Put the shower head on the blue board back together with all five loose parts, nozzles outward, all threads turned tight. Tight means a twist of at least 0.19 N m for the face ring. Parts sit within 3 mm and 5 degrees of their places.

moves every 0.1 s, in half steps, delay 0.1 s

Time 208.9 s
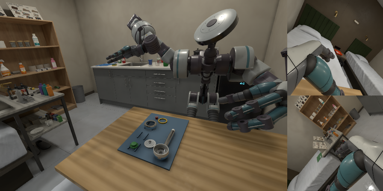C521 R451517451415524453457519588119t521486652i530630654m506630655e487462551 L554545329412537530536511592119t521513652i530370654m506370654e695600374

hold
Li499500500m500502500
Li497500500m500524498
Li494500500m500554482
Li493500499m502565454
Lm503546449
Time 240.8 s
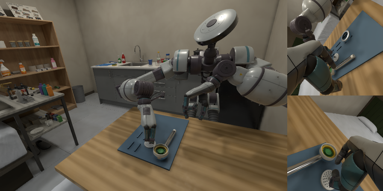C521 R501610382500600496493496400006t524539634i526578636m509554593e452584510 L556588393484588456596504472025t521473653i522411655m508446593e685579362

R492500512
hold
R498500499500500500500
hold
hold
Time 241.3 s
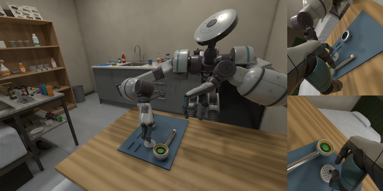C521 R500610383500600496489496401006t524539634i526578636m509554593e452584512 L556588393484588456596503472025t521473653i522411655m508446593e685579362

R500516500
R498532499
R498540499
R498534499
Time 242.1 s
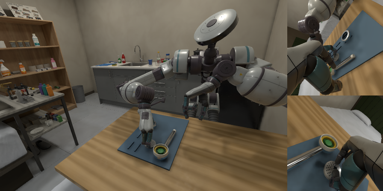C521 R500618383500600497488497401006t524539634i526578636m509554593e453587513 L556588392484588456596503472025t521473653i522411655m508446593e685579362

hold
Rt500505500i500496500
Rt500506500i500495500
Ri501495500
Rt500503500i501494500
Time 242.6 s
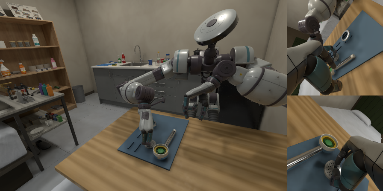C521 R500618383500600496488496401000t524544634i527573636m509554593e453587513 L556588393484588456596503472025t521473653i522411655m508446593e685579362

Rt500503500i501495500
Rt500500499i500499499m500500499
Rt500502497i500498497m500500496
Rt501502497
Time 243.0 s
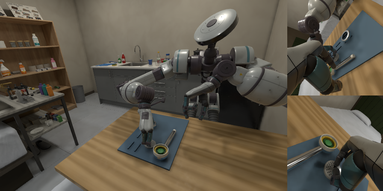C521 R500618383500600496488496401000t524544633i527572635m509554592e453587513 L556588393484588456596503472025t521473653i522411655m508446593e685579362

R500498500t501504498i501496498m500500496
R499490502i501496499m500500496e497488501
R499474502m500500496
R499454502m500500496
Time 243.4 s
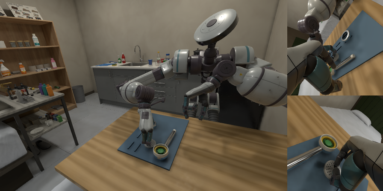C521 R499616383500600496488496401000t524544633i527571636m509554586e452585513 L556588392484588456596503472025t521473653i522411655m508446593e685579363

R504446498500496500500
R508448488500490500500m500500497
R520464470500476500500
R533484443500458500500m500501498
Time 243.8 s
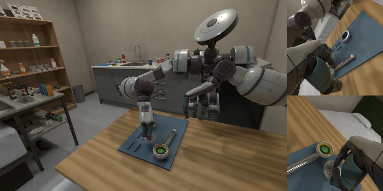C521 R501606381500600496496496400000t524544633i527571636m509554582e452583508 L556588393484588456596503472025t521473653i522411655m508446593e685579363

R544500426501444498500
R547506418501442498500
R539506433500452500500
R526502457498468499500
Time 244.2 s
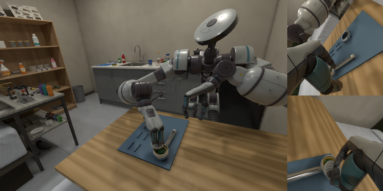C521 R510607366501600498533497406000t524544633i527571636m509555581e456589490 L556588392484588456596503472025t521473653i522411655m508446593e685579363

R512500482498484499500
hold
hold
hold
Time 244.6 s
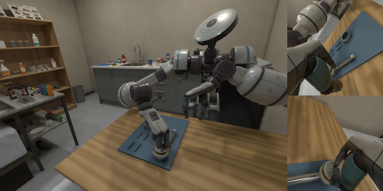C521 R511607363502600497539497408000t524544633i527571636m509555581e457589487 L556588393484588456596503472025t521473653i522411655m508446593e685579363

hold
R499510502496500499500
R498518503493500500500
R498518503
R497512501
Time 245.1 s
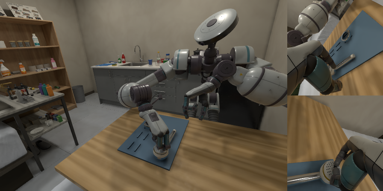C521 R511609364502600494540494408000t524544633i527571636m509555581e457591490 L556588393484588456596504472025t521473653i522411655m508446593e685579363

hold
hold
hold
Rt500503499i500497499
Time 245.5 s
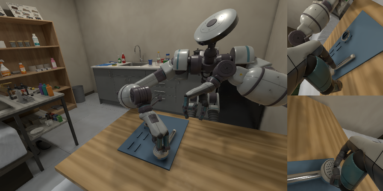C521 R511610363502600494539494408000t524544633i527571636m509555581e457591490 L556588393484588456596503472025t521473653i522411655m508446593e685579363

Rt500501500i500499500
Rt500499500i500501500
hold
Rt500498500i500502500
Rt500496500i499504500m500499504
Rt500497500m500500507
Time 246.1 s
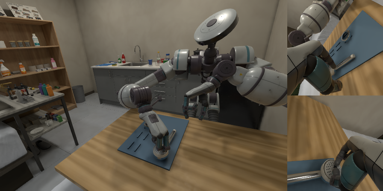C521 R511610363502600494539494408002t524542633i527574636m509555582e457591490 L556588393484588456596503472025t521473653i522411655m508446593e685579363

Rm500500507
Rm500500507
hold
hold
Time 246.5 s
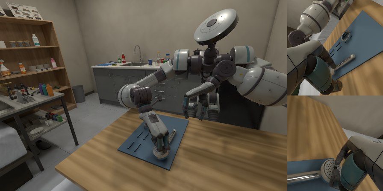C521 R511610363502600494539494408005t524540633i526576636m509554591e457591490 L556588393484588456596503472025t521473653i522411655m508446593e685579363

Rm500500501
hold
Rm500500501
R502496501t500497500i500503500
R501486503t500494500i499507500
R498478513500496500500t500493500i499507499e489482510
R494474534500492500500t500496500
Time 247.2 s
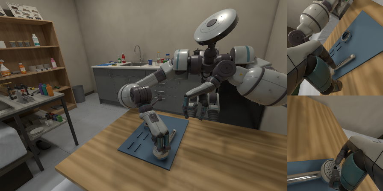C521 R511609364502600494539494408009t524537633i526579636m509554593e457591490 L556588392484588456596503472025t521473653i522411655m508446593e685579363

R491478566502488501500i500502500
R487488597502482501500
R484496619504478501500
R483500628504476501500
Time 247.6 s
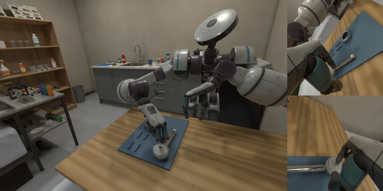C521 R509605379501600494549495413015t524533633i526584635m509554593e452583507 L556588392484588456596504472025t521473653i522411655m508446593e685579363

R483500628506474502500
R483500628506474502500
R485500624506476502500
R486500620504478501500
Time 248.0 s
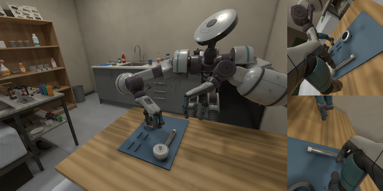C521 R506605405500600497563498422015t524533633i526584635m509554593e449567532 L556588392484588456596504472025t521473653i522411655m508446593e685579363

R487500599504480501500
R491500566504486501500
R495502530
R496502509
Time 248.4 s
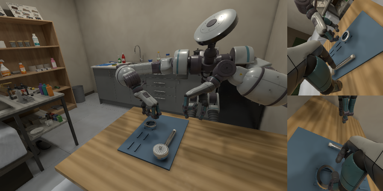C521 R504604422499600499571500430015t524533633i526584635m509554593e450552545 L556588393484588456596504472025t521473653i522411655m508446593e685579363

R499502502
hold
hold
hold
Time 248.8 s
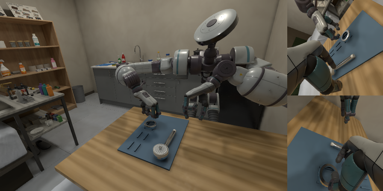C521 R504605423500600500572500430015t524533633i526584635m509554593e450550546 L556588393484588456596503472025t521473653i522411655m508446593e685579362

Rt500497505i499505507m499500505
Rt500485516i500519517m499502525
Rt501469520i503534518m498527550
Rt501461512i506535509m500567552
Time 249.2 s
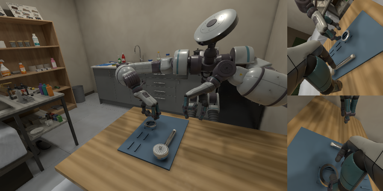C521 R504605423500600500572500430046t524516650i525606653m507559623e450550546 L556588393484588456596503472025t521473653i522411655m508446593e685579362

Rt499472502i506519501m502563531
Rt497486498i506508499m503537508
Rt497494499i504505499m501519500
Rt498497499
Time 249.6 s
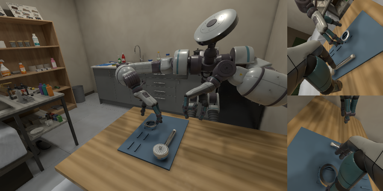C521 R504605423500600500572500430118t522487652i533629654m509623655e450550546 L556588393484588456596503472025t521473653i522411655m508446593e685579362

Rt499502501i500499501m500501500
R497502501t500509502i500494501m500492500
R494506501t500511502i500491501m500489500
R493516503t500512501i500491500m500489500
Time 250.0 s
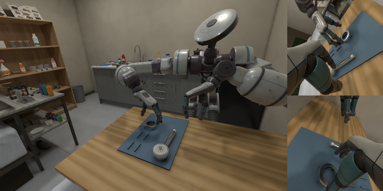C521 R503605423500600500572500430107t521494653i534623655m509620655e450550546 L556588393484588456596503472025t521473653i522411655m508446593e685579362

R496526502t500508500i500491500m500496500
R497536501i500496500m500496500
R500542500t500496499i500501500m500499500
R501536498t500498500i500497500m500496500
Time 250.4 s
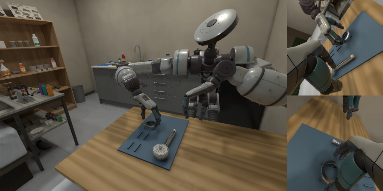C521 R502611423500600500572500430092t521502654i534615655m509614655e450550547 L556588393484588456596504472025t521473653i522411655m508446593e685579362

R500526500i500499500m500499500
R500514500t500502500i500498500
R500506500
hold
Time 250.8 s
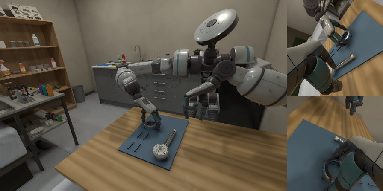C521 R503616423500600500572500430090t521502654i534614655m509613655e450552546 L556588393484588456596503472025t521473653i522411655m508446593e685579362

Rt500502500
Rt500501500i500499500m500499500
Rt500498500
Rt500501500i500496500m500495500
Ri500496500
Ri500496500m500495500
Ri500496500m500495500
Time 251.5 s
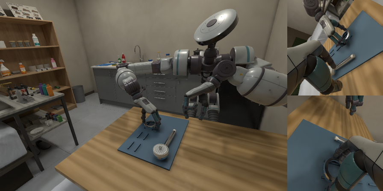C521 R503615423500600500572500430085t521503654i534610655m509608655e450552546 L556588393484588456596503472025t521473653i522411655m508446593e685579362

Rt500501499i500496500m500495500
Ri500496500m500495500
Rt500502500i500496500m500495500
Rt500505500i500496500m500495500
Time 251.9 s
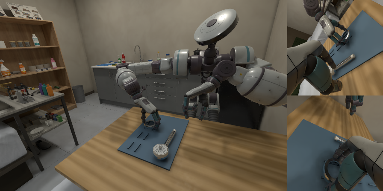C521 R503615423500600500572500430078t522505653i533604655m509601655e450552546 L556588393484588456596503472025t521473653i522411655m508446593e685579362

Rt500505500i500496500m500495500
Rt500504500i500495500m500494500
Rt500499500i500495500m501499500
Ri500495500
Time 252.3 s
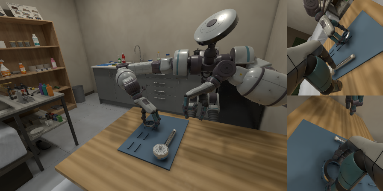C521 R503615423500600500572500430071t522507653i534599655m509597655e450552546 L556588393484588456596503472025t521473653i522411655m508446593e685579362

Rt500505500i500499500m500497499
Rt500513500i500498500m500494499
Rt501518499i500496499m500493498
R500498500i499494499m500492498
R500492500t501516499i499492499m499491498
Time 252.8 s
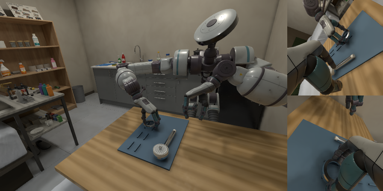C521 R503615423500600500572500430068t522510653i534599655m509597655e450552546 L556588393484588456596503472025t521473653i522411655m508446593e685579362

R500480500500498500500
R501458496500494500500
R503444485500486500500m500491498
R506448466501470498500e491574437
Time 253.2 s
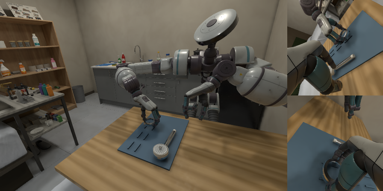C521 R503608422500600500575500434068t522509653i533599655m509597655e450553545 L556588393484588456596503472025t521473653i522411655m508446593e685579362

R508464448501454498500e493608390
R508482433500442500500
R512494427502436501500
R513500422502432501500
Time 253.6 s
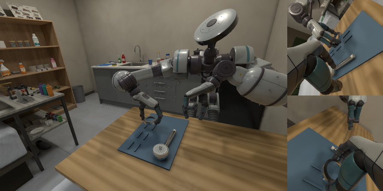C521 R504603410500600499594499465068t522509653i533599655m509597655e450575520 L555588393484588456596503472025t521473653i522411655m508446593e685579363

R515500419502428501500
R514502416502426501500
R517502416501426503500e539518334
R516502417501426503500e531474351 L495506504500502500500
